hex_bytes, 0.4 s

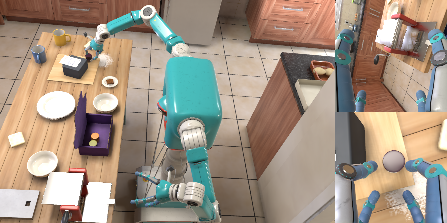R -341 1342 1583, -39 91 12, 83 29 48, 58, tips 0 -36 123, 36 0 124, 0 36 123, -36 0 123. L 24 1124 548, -84 47 26, 44 33 84, 126, tips 0 73 123, 73 0 123, 0 -73 123, -73 0 123. Base. Camera 2329, 8 76 64, 99 -11 0

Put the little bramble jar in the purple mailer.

8188038538008008008A1800800800800800800800800800800800800800800800800800800000800800800800800800800800800800800800800800800
